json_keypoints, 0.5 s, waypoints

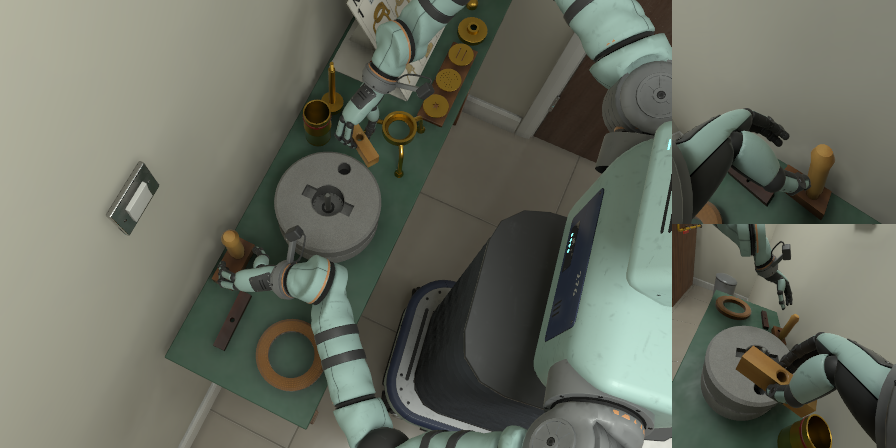R 429 -219 952, -14 22 -97, 65 75 7, 18, tips 12 25 104, 17 56 105, 3 56 105. L 568 59 918, 52 -48 -71, -68 -73 0, 51, tips 12 -7 105, 18 -71 106, 4 -71 106. Camera 309 298 2119, 9 -28 -95, -95 -31 0
{"right": {"points": [446.5, -245.5, 1068.1, 416.7, -233.7, 950.9, 441.7, -205.0, 953.6], "thumb": [12.3, 25.1, 104.4], "index": [17.0, 55.9, 104.8], "middle": [3.3, 55.8, 105.2]}, "left": {"points": [505.9, 116.8, 1002.9, 543.9, 33.2, 917.8, 592.5, 85.6, 918.0], "thumb": [12.3, -7.3, 104.6], "index": [18.0, -71.2, 105.8], "middle": [3.5, -71.5, 105.7]}}

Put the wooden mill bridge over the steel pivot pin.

{"right": {"points": [471.8, -158.0, 1058.0, 441.8, -151.4, 941.5, 449.5, -129.5, 943.0], "thumb": [13.1, 41.1, 99.4], "index": [16.8, 46.1, 102.0], "middle": [3.6, 50.8, 103.5]}, "left": {"points": [505.5, 116.7, 1003.2, 542.9, 33.0, 917.9, 591.7, 85.4, 918.0], "thumb": [12.4, -7.1, 104.6], "index": [17.9, -71.0, 105.5], "middle": [3.6, -71.4, 105.7]}}
